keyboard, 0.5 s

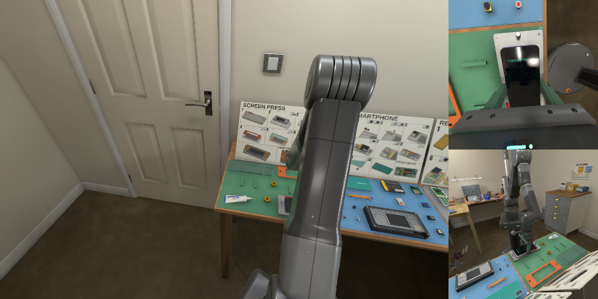R 329 690 504, 7 100 -6, -20 -5 -98, 70. Base. Camera 726, 0 63 78, 100 0 0

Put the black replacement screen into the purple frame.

> f2 i3 x11
